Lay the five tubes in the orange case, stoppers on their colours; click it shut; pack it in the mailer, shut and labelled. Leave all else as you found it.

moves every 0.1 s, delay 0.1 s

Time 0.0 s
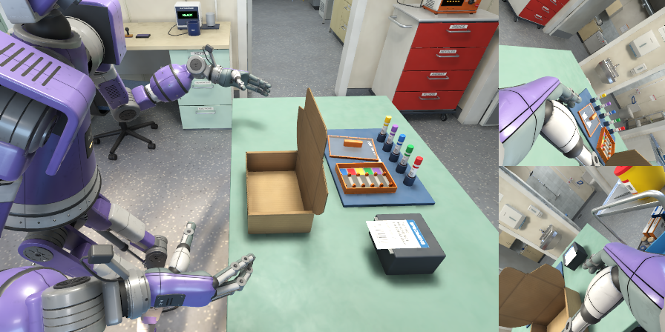C540 R483611327539520590587525457096t515488623i521606624m504606625r487607622e373619311 L503614483562510422427472438096t515512623i521394624m504394625r487393622e388628481

hold
B500501501
B499505502
B497511504
B495516506
B494520508
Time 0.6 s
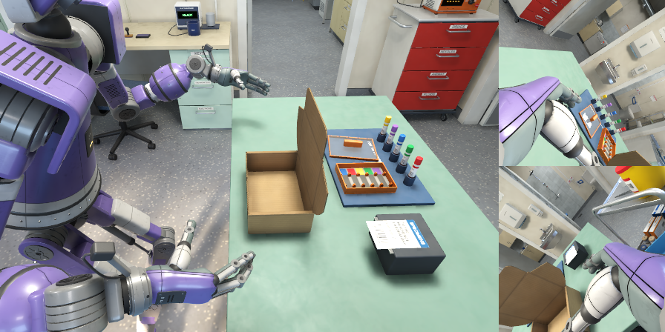C540 R483612329538520590587525458096t515488623i521606624m504606625r487607622e373619313 L502614486562510422427472438096t515512623i521394624m504394625r487393622e387628483

B493525510
B493528511
B492531512
B491534513
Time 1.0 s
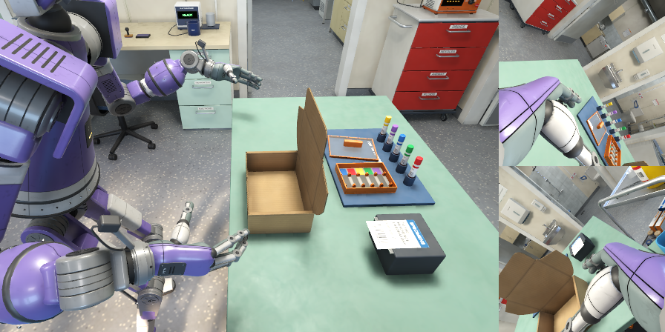C540 R480612342536520591588525460096t515488623i521606624m504606625r487607622e371619323 L495614499564510424429472436096t515512623i521394624m504394625r487393622e380628493

B490536514
B490536514
B490536514
B489536515
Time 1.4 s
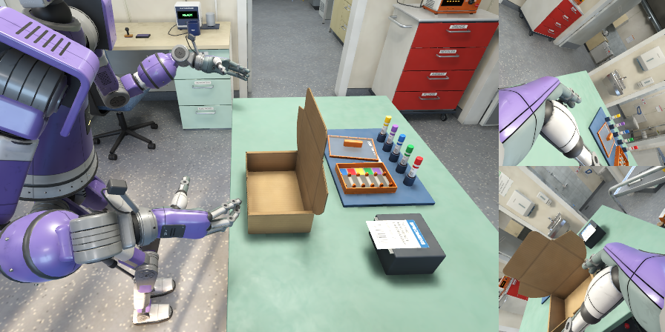C540 R476611358532520592590524463096t515488623i521606624m504606625r487607622e367619336 L485614516567510426431472433096t515512623i521394624m504394625r487393622e370628507

B490534514
B491533513
B492530512
B493526510
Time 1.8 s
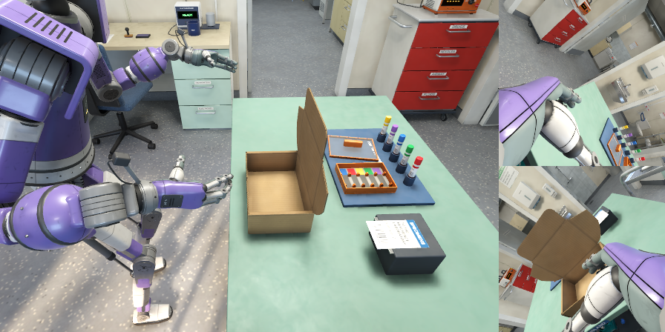C540 R471611379528520594591524468096t515488623i521606624m504606625r487607622e364619350 L472614536570510430434472430096t515512623i521394624m504394625r487393622e359628521

B493523509
B495519507
B496514506
B498509504
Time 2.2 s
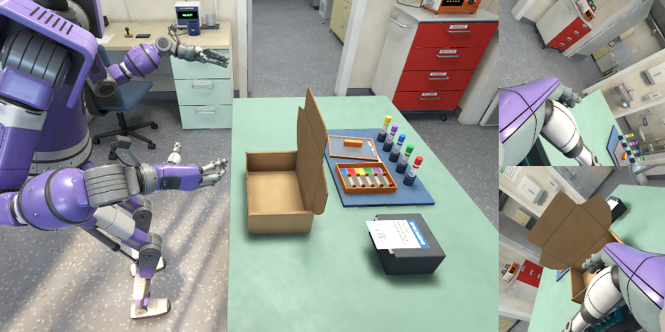C540 R467611390526520595592524470096t515488623i521606624m504606625r487607622e361619359 L465614547572510432436472428096t515512623i521394624m504394625r487393622e351628529

hold
hold
hold
hold
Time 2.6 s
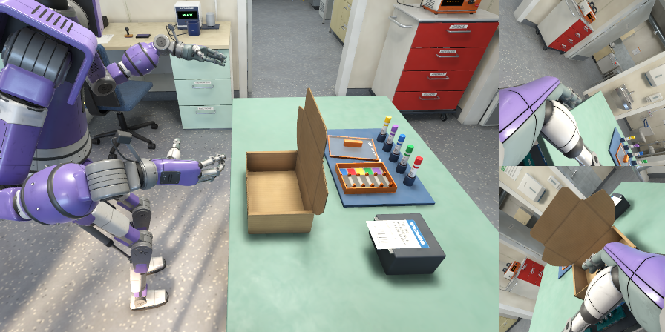C540 R466611394525520595592524471096t515488623i521606624m504606625r487607622e360619361 L462614551573510432437472428096t515512623i521394624m504394625r487393622e349628531

R501500501499500500500
R503502502497499501500e506503500
R506503502494499502500e512506500
R509505502492499503500e516507500
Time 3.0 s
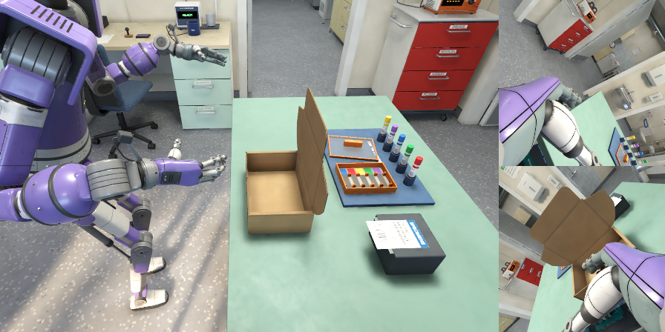C540 R467612394524522595592524471096t515488623i521606624m504606625r487607622e361619361 L462614551573510432437472428096t515512623i521394624m504394625r487393622e349628531

R513505501490500503500e521507500
R516505498488501504500e526508500
R519504493485504505500e531508499
R523502488484507506500e534507499
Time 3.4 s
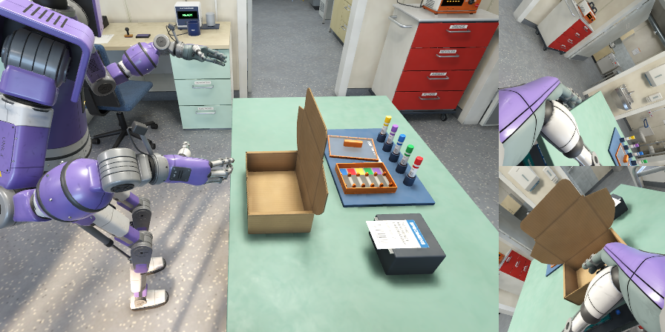C540 R472615394522537590591525467096t515488623i521606624m504606625r487607622e370623361 L462613551573510432437472428096t515512623i521394624m504394625r487393622e349628531

R526498481483511506500e539506500
R528492474483515505500e541504501
R528485467483521504500e544502501
R525477461484526503500e544499501
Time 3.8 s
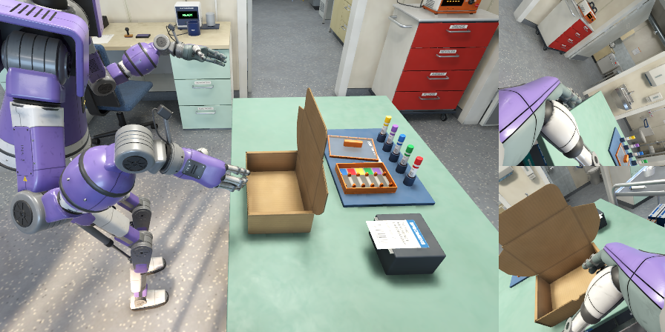C540 R483615385531559574582522448096t515488623i521606624m504606625r487607622e386625361 L462614551573510432437472428096t515512623i521394624m504394625r487393622e349628531

R522469454486530502500e546496501
R516463452489534500500e546493504
R508466457493533498500e541494509
R503474468495529498500e537498518
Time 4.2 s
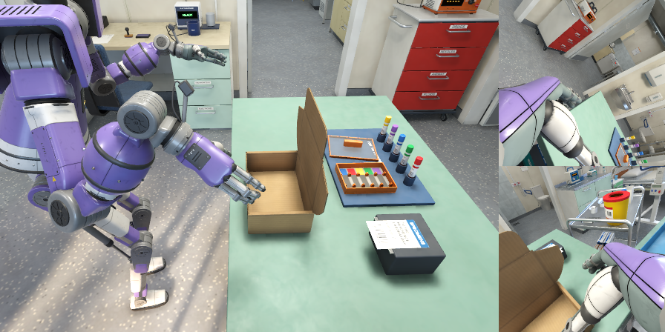C540 R493603364555573542550511414096t515488623i521606624m504606625r487607622e406623361 L462613551573510432437472428096t515512623i521394624m504394625r487393622e349628531

R502487482495523499500e533504529
R504498498495516502500e529507540
R506505512495510505500e527507548
R506506520495506506500e524505552
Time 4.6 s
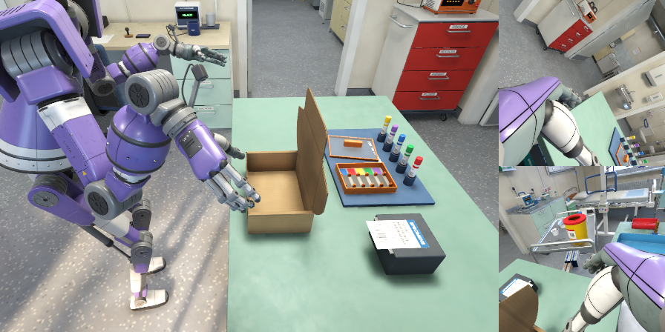C540 R495596354565574515517504402096t515488623i521606624m504606625r487607622e421624373 L462614551573510432437472428096t515512623i521394624m504394625r487393622e349628531

R504504523496505506500e522502551
R502500523497504506500e519497546
R500498523498504506500e517494543
R498496520499504505500e513493537
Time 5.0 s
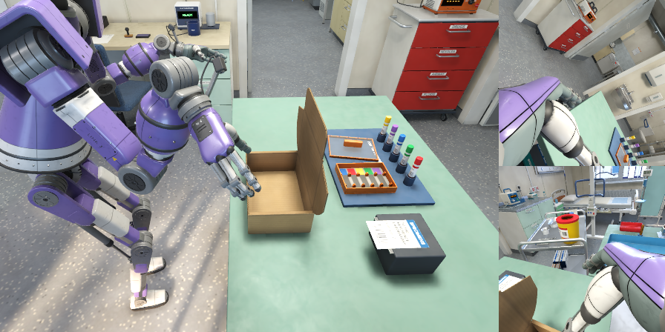C540 R497597363559580506509500400096t515488623i521606624m504606625r487607622e431625394 L462614551573510432437472428096t515512623i521394624m504394625r487393622e349628531

R497496518500504504500e511493532
R497496514500503503500e508493525
R497496511500502503500e505494520
R498496508e504495515
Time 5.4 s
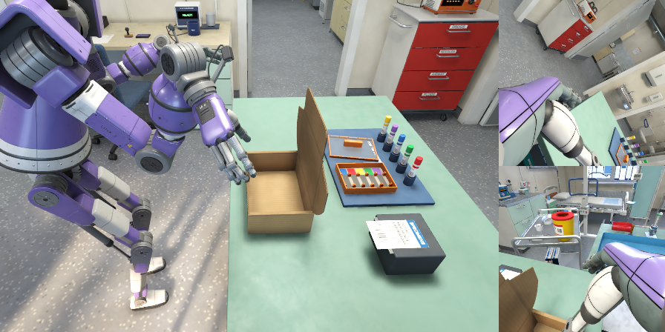C540 R495596371555584502504500400096t515488623i521606624m504606625r487607622e436622408 L462614551573510432437472428096t515512623i521394624m504394625r487393622e349628531

R499499505500501501500e502497508
hold
hold
hold
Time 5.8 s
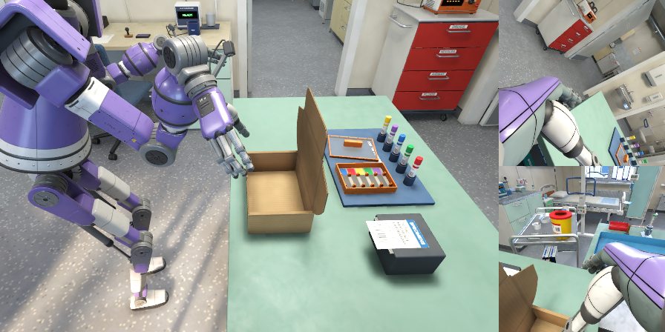C540 R495595373553585501502500400096t515488623i521606624m504606625r487607622e437621412 L462614551573510432437472428096t515512623i521394624m504394625r487393622e349628531

hold
Li499500500m500505500r500501500
Li497500500m500529496r500518501
Li495500500m501553477r501547490
Li495500500m502553460r502563461
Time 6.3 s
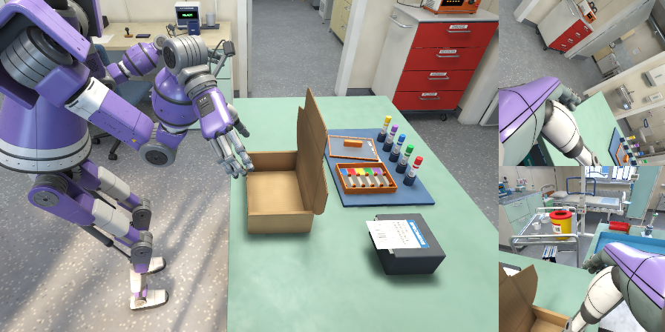C540 R495595373553585501502500400096t515488623i521606624m504606625r487607622e437621412 L462614551573510432437472428094t515512623i519394624m504412624r487404623e349628531

Lm502532455r502545449
Lr502519456
Lm500501489
Lm500501496
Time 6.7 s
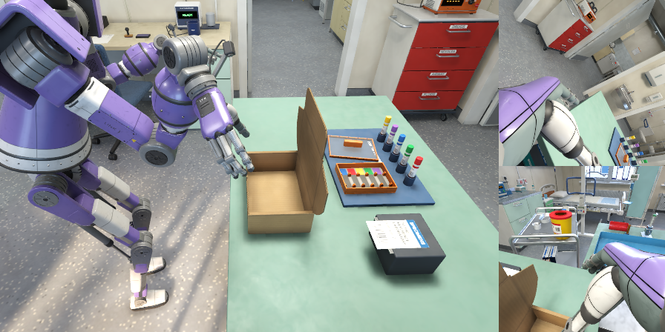C540 R495595373553585501502500400096t515488623i521606624m504606625r487607622e437621412 L462614551573510432437472428072t515512623i515395624m506456576r490460570e349628531

Lr500500498
hold
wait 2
Ri499500500m500495500r500499500
Ri497500500m500471496r500482501
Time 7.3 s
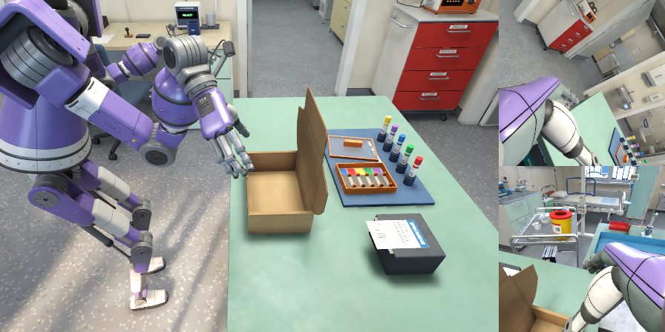C540 R495595373553585501502500400096t515488623i521606624m504606625r487607622e437621412 L462614551573510432437472428072t515512623i515395624m506457574r490460566e349628531

Ri495500500m501446477r501452490
Ri495500500m502447460r502437461
Rm502468455r502455449
hold
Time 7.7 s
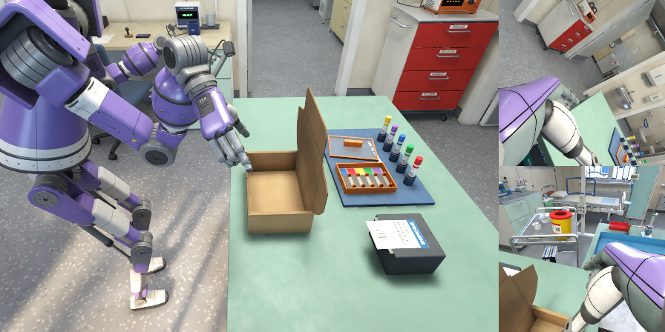C540 R495595373553585501502500400081t515488623i517605624m505564613r488572618e437621412 L462614551573510432437472428072t515512623i515395624m506457574r490460566e349628531

Rm500499489r501498480
Rm500499496r500500492
Rr500500495
hold
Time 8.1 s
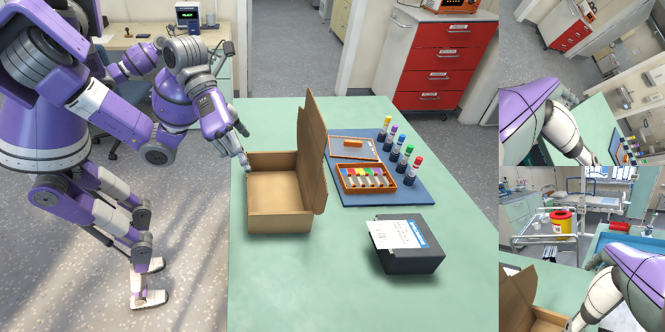C540 R495595373553585501502500400072t515488623i515605624m506544576r490540568e437621412 L462614551573510432437472428072t515512623i515395624m506457574r490460566e349628531

hold
R513517497t500501500i500495501 L499492503515501503500t500499500i500504501
R526534494t500506502i500488502 L497483506530502506500t500494502i500512502
R530542492t500511501i500483501 L497479508537502507500t500489501i500517501
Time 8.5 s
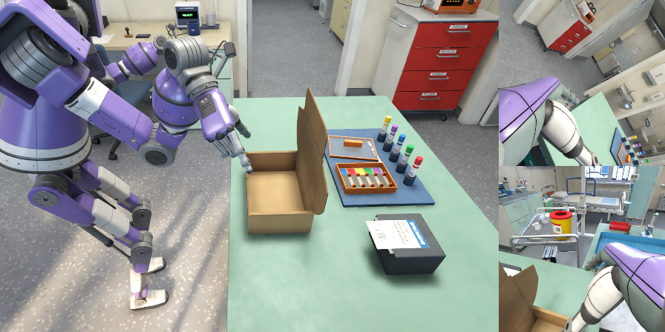C540 R497597373553585501502500400071t515488623i515604624m506543574r490540566e436621412 L462613552572517433437477426071t515512623i515396624m506457574r490460566e349627533

R527540493t500515501i500486501 L497480507537502507500t500485501i500514501
R523539494t500512500i500488500e487509492 L497481506537502508500i500511500
R519536496t500510500i500488500e487510481 L497483506536501507500t500490500i500512500
R516535496t500512500i500489500e487510474 L497485506536502507500t500488500i500511500
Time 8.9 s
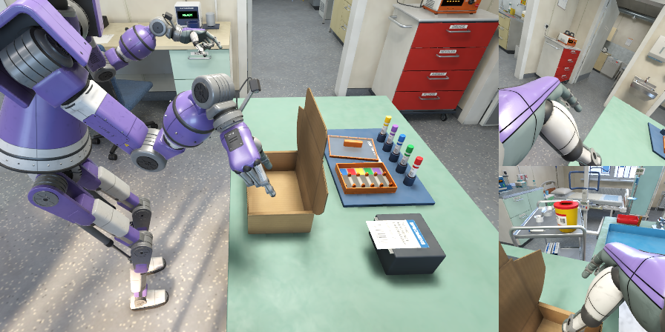C540 R507613370552585501502500400049t515501625i515587626m506543574r490540566e430626411 L461606555568553448435508424049t515499625i515412626m506457574r490460566e348618545

R513532496t500512500i500489500e489508473 L497488505535502507500t500488500i500511500
R508520497t500510500i500495500e493504483 L497490505535502507500t500490500i500510500
Rt500509500i500496500e498501494 L497492505533502507500t500491500i500506500
Rt500502499i500494499 L497493507535502507500t500491500i500504500
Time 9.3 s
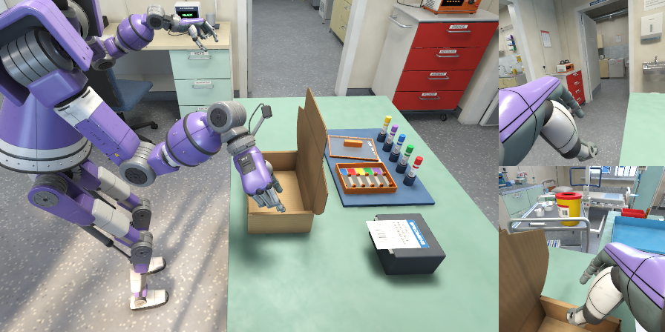C540 R514627368553585501502500400027t515516625i515573626m506543574r490540566e425629402 L459601559559580488431543442027t515485625i515427626m506457574r490460566e347610553

Rt501514497i502482496m500500498r500500498 L497495506533502506500t500498499i500505499
Rt500502500i499500500m500501500r501500500 L498496503521501504500t501487497i502517496m500500498r500500498
Rt500508499i500496499r500500499 Lt500497500i500501500m500499500r500499500
Rt499496501i499510502r500500501 Lt500492499i500505499m500499500r500500499
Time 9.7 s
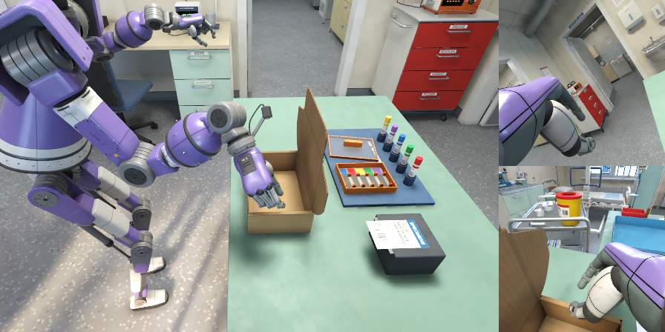C540 R514627368553585501502500400013t516524623i516562624m506543573r490540565e425629401 L458599563553582522426557465018t515478624i515433625m506457574r490460566e346604557

Rm500500501 Lt499503501i498491502m500500502r500500501
Li499495501
hold
hold
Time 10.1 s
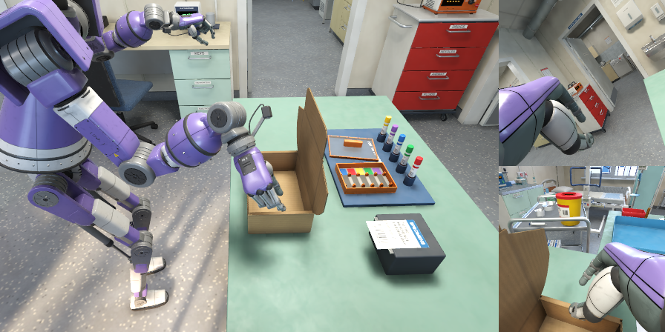C540 R514627368553585501502500400020t515523624i515571626m506544574r490540566e425629401 L458599563552582524425557466013t515473624i515434625m506457574r490460566e347604557

L499501501i500499500
hold
L500500500
hold
hold
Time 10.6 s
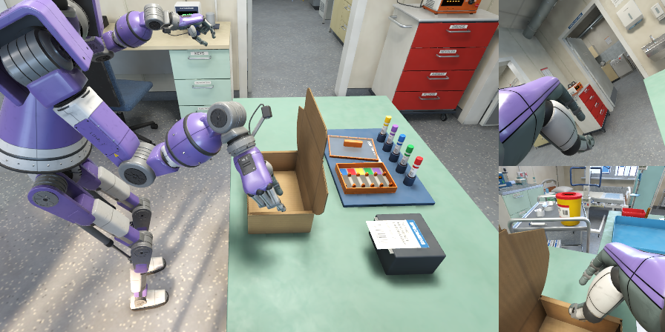C540 R514627368553585501502500400020t515522624i515571626m506544574r490540566e425629401 L457599563552582524425557466015t515475624i515432625m506457575r490460566e346605557

R507512501t500501500i499498500e499500490
R515524501t501507499i501493498m500500499r500500499e498499479
R518529500t500502500i500497500m500499500r500500501e500498480
R517528501t500502500i500497500r500500501e502498490
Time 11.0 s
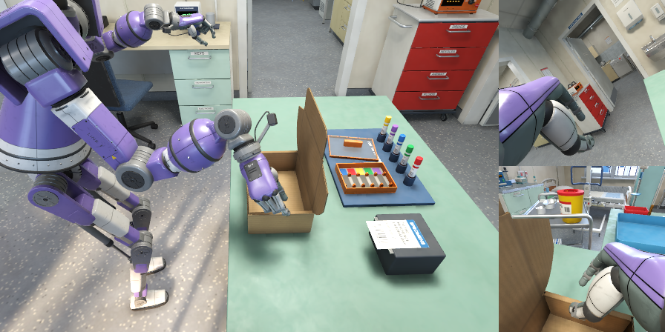C540 R518634368553585501502500400015t515525624i516567625m506544574r490540565e425629397 L457599563552582524425557466015t515475624i515432626m506457575r490460566e346604557

R513521501t500507498i500492498m500500498r500500499
R509513501t500503500i500497500m500501500r500500499
R504506501t500502501i500497501r500499500
Rt500500501r500500501
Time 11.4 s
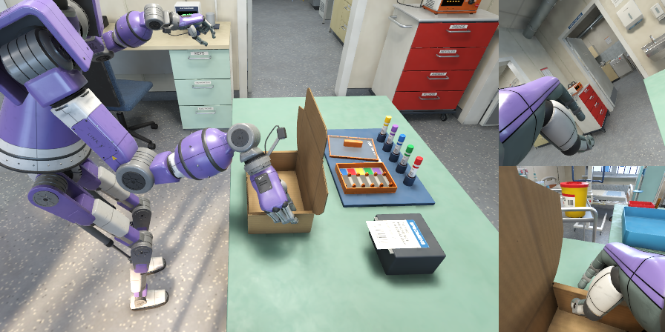C540 R523642368553585501502500400009t515529623i516563625m506544573r490540565e426628395 L457599563552582524425557466015t515475624i515432625m506457575r490460566e346604557

Rt500502501i500496500m500500501
Rt500504500i500494500
Rt500504500i501494500
Rt500505500i501494500
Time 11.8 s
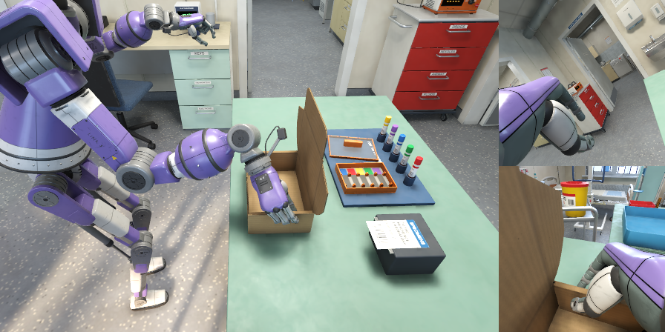C540 R523642369553585501502500400005t515531624i516559626m506544574r490540566e426628395 L457599563552582524425557466015t515475624i515432626m506457575r490460566e346604557

Rt500504500i501494500
Rt500504500i501494499
R500500499t500506498i501492497m500500499r500500499
R499501497t501516494i502484492m500500497r500500497
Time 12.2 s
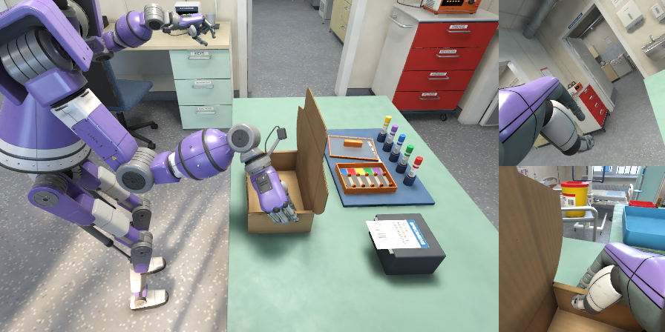C540 R523642369553585501502500400001t515534625i516555626m506544574r490540566e426628395 L457599563552582524425557466015t515475624i515432625m506457575r490460566e346604557

R497500488500505500500t502525489i504476488
R493500475500515500500t503525489m500500497r500500497
R491500465500522500500m500500497r500500497
R490500461500524500500t503523490i504476488m500500497
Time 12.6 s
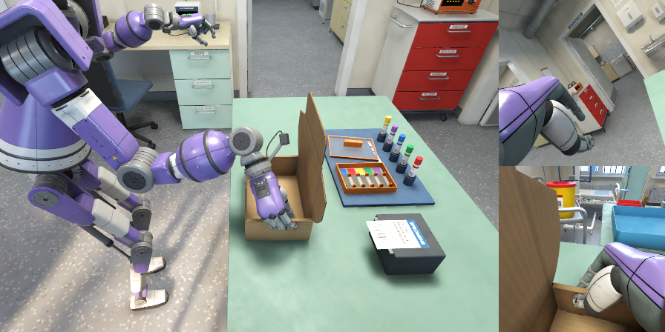C540 R521642361553585494488500401000t515536624i517554625m506544571r490540563e427627395 L457599563552582524425557466015t515475624i515432625m506457575r490460566e346604557

R490499461500522500500m500500497r500500497
R491499464500518500500t504523491m500500497
R493500474500511500500t502512496i502487495m500500499r500500499
R496500488499505500500t501500500i499500500m500500502r500500502
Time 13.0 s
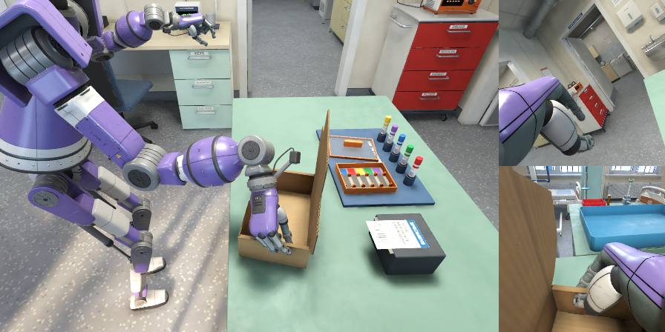C540 R517642344549585479460500408000t514536623i517554625m506544567r490540560e432624393 L457599563552582524425557466015t515475624i515432625m506457575r490460566e346604557

R499499497t500499500i500501500r500500502
R500499501500500500500t500499500i499502500
Rt500498500
Rt500498500i500502500
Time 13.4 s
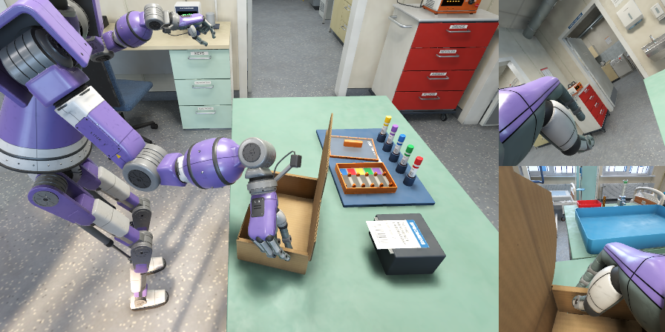C540 R516642343548585477458500409001t514534624i517557626m506544569r490540561e433623392 L457599563552582524425557466015t515475624i515432625m506457575r490460566e346604557

Rt500491500i499510499m500500502r500500502
Rt501492500i499511499r500500503
Rm500500502r500500503
Ri499504500m500500502r500500503
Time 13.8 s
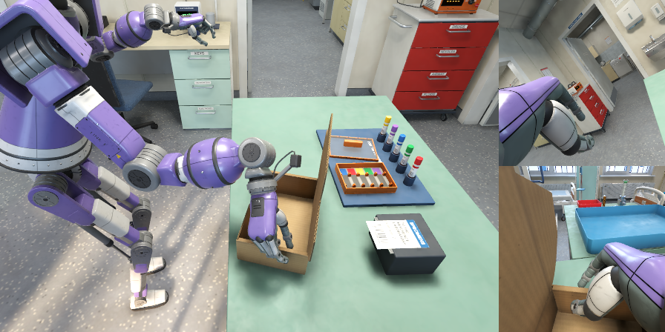C540 R516642343548585478458500409014t514526624i516566625m506544571r490540564e433623392 L457599563552582524425557466015t515475624i515432625m506457575r490460566e346604557

Rm500500502
Rt500500501
Rm500500502
hold
Rr500500501
R496492502t500498500i500502501e497501497
R487477506
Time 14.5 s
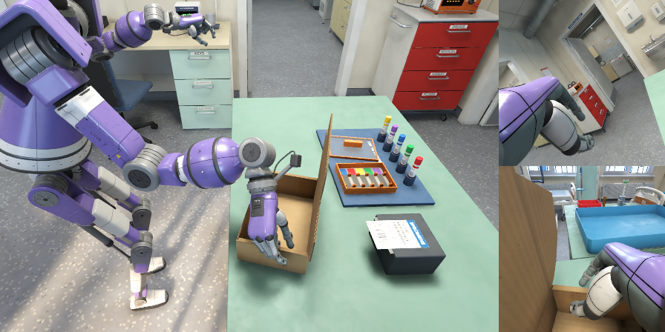C540 R516642343548585478458500409016t515525625i515569625m507544574r490540566e433623392 L457599563552582524425557466015t515475624i515432625m506457575r490460566e346604557

R482470513500495497500i500501500
R482474522499488494500
R484481531498481490500e463520498
R486487540498474485500e449521486
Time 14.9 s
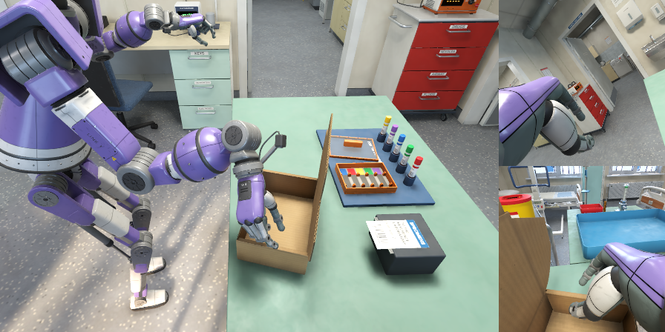C540 R510631349553582481465501406018t515523625i515570625m507544575r490540567e427627393 L457599563552582524425557466015t515475624i515432625m506457575r490460566e346604557

R488492545499469482500e441519482
R488493546499466481500e439514484
R491494536499474486500e454507488
R496497518500487493500
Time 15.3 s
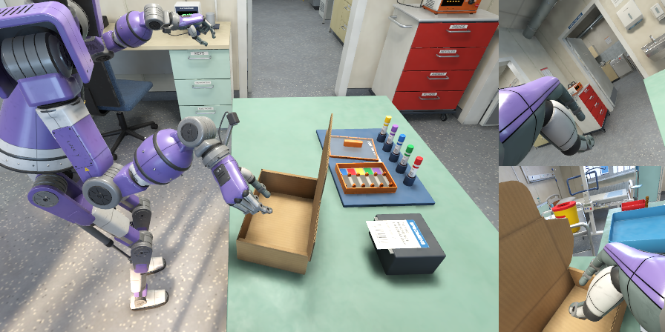C540 R506626366573569503502502400019t515523625i515570625m507544575r490540567e403635387 L457599563552582524425557466015t515475624i515432625m506457575r490460566e346605557

hold
hold
hold
Re500501505
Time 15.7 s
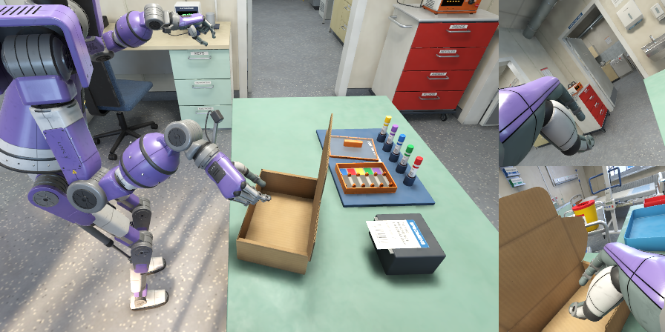C540 R505625373577562516520500402019t515523625i515570625m507544575r490540567e398635385 L457599563552582524425557466015t515475624i515432626m506457575r490460566e346604557

Re500503513
hold
hold
hold
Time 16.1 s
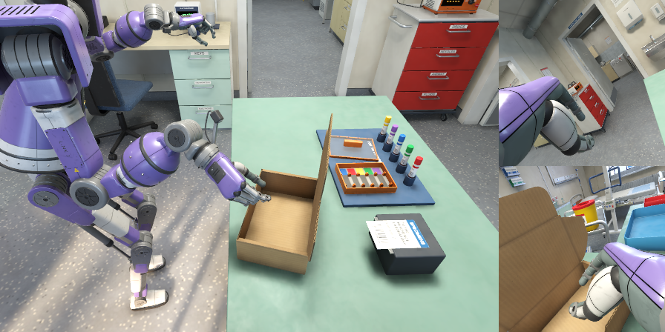C540 R505625373577562516520501402019t515523625i515570625m507544575r490540567e398636389 L457599563552582524425557466015t515475624i515432625m506457575r490460566e346604557

B500501501
B504502504
B512506511
B522510520
B531514529
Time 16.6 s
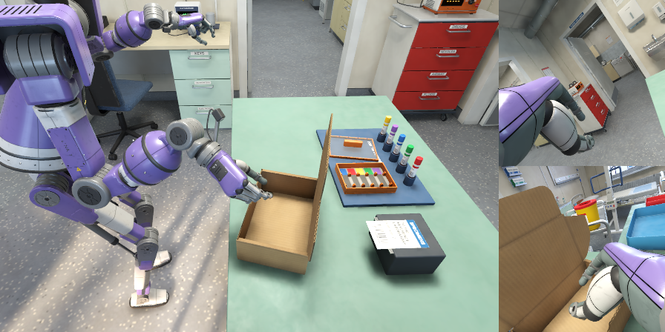C540 R507625376577561517521501402019t515523625i515570625m507544575r490540567e400636391 L457598566552582525426558465015t515475624i515432625m506457575r490460566e346604559

B539518536
B546522543
B551525548
B555527552
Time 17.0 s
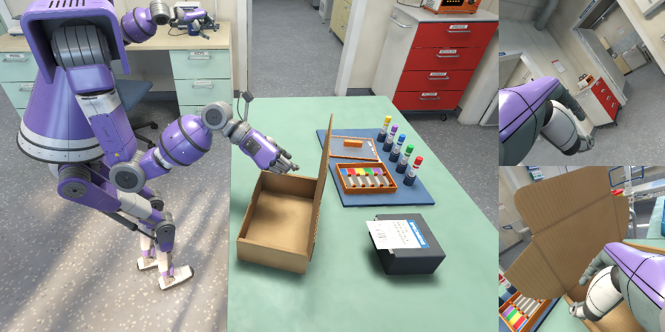C540 R527625404575562525532501405019t515523625i515570625m507544575r490540567e419636407 L457598587549582530430558458015t515475624i515432625m506457575r490460566e348604568

B560529556
B561530557
B560530557
B559530557
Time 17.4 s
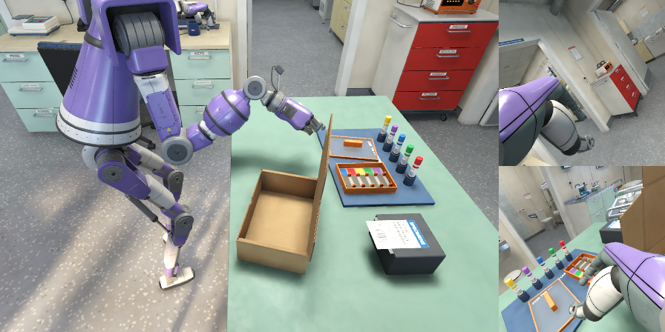C540 R552625451569562537547500412019t515523625i515570625m507544575r490540567e445636436 L453599620544582537438557447015t515475624i515432626m506457575r490460566e348604583

B556528554
B552526549
B547523545
B541520539
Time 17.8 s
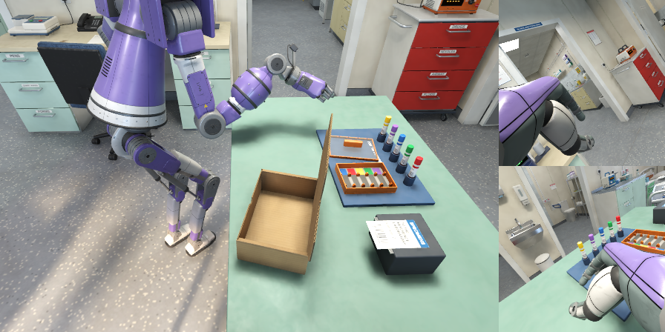C540 R568625501562562548560500420019t515523625i515570625m507544575r490540567e466636469 L443599652537582544447557437015t515475624i515432625m506457575r490460566e346604598

B533515531
B525511523
B515507515
hold
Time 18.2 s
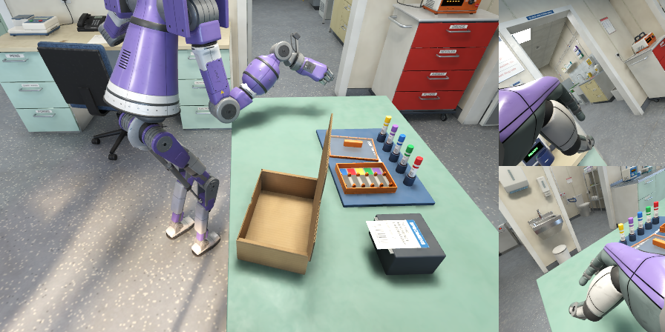C540 R574625530558562553567500426019t515523625i515570625m507544575r490540567e475636490 L435599669533582547453557432015t515475624i515432626m506457575r490460566e343604607

hold
hold
hold
hold
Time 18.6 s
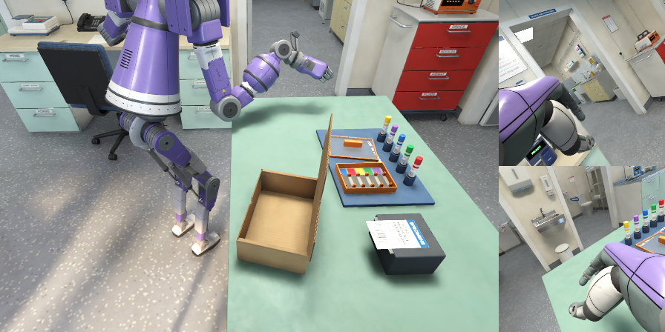C540 R574625535557562554569500427019t515523625i515570625m507544575r490540567e476636491 L433599671532582548455557432015t515475624i515432626m506457575r490460566e342604607

hold
hold
hold
R507503478500505500500e502498485
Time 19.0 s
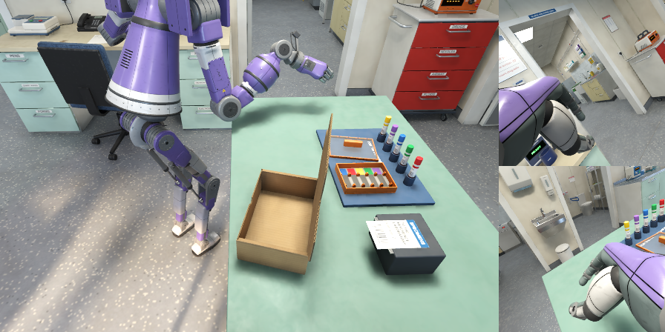C540 R574625535557562554569500427019t515523625i515570625m507544575r490540567e476636492 L433599671532582548455557432015t515475624i515432626m506457575r490460566e342604607

R513505456500510500500e501497478
R516506448500511500500e499497481
R516506448500511500500e499497485
R516506448500511500500e500497486
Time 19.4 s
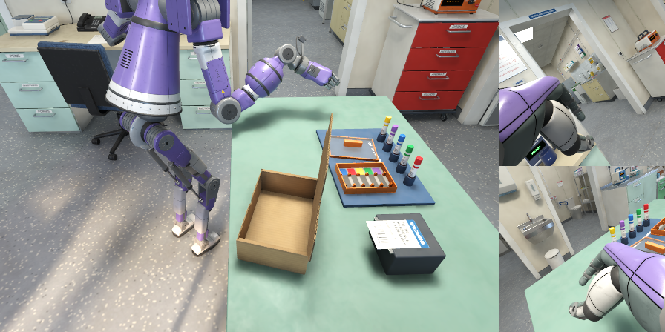C540 R579627519563562548560500420019t515523625i515570625m507544575r490540567e476635485 L434599671532582548455557432015t515475624i515432625m506457575r490460566e342604607

R516506448500512500500e502497488
R516507448500512500500e503497489
R516507449500512500500e505496490
R516506449499512500500
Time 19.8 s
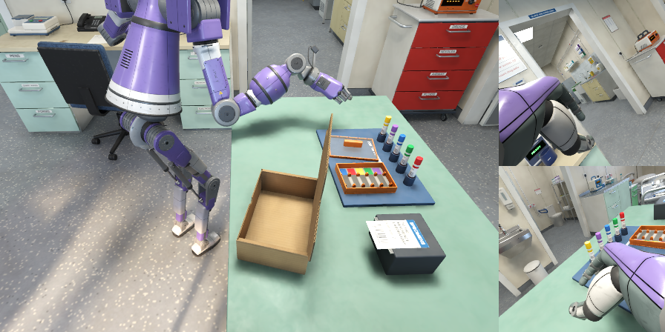C540 R586630496570562537546501411019t515523625i515570625m507544575r490540567e476633479 L434599671532582548455557432015t515475624i515432625m506457575r490460566e342604607

R516506448499512500500
R516506449500511500500
R516506449500512500500e512494491
R516506450499512500500
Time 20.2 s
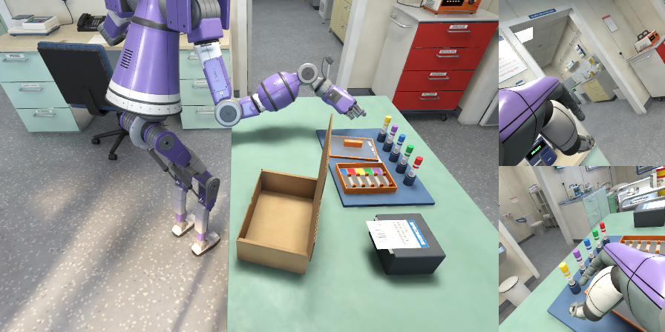C540 R593632473575562524530501405019t515523625i515570625m507544575r490540567e480631475 L434599671532582548455557432015t515475624i515432625m506457575r490460566e342604607

R516506449499512500500
R516505448500512500500
R516506451500511500500e519489492
R518508460500509500500e521488494
